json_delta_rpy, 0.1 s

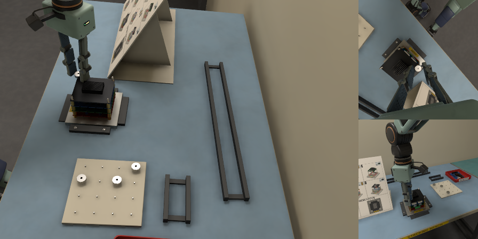R 377 183 99, 0 0 -100, -87 48 0, 28. Base. Camera 585 -500 675, 6 68 -73, 100 1 9

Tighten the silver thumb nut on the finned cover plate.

{"arm": {"rotation": {"roll": 0.0, "pitch": 0.0, "yaw": 11.5}}}
